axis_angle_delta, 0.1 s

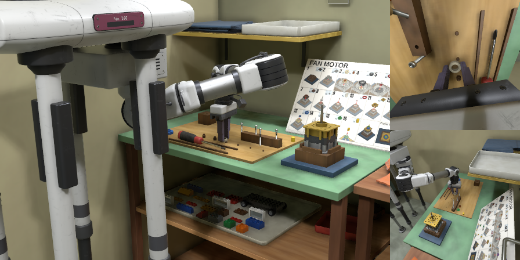R 669 46 808, -1 0 -100, -99 -13 1, 28. Base. Camera -696 -983 1309, 73 62 -27, 64 -77 -2

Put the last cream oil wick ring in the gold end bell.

position: -0.1 0.0 1.3; gripper: 2.5
base: 0.0 0.0 0.0
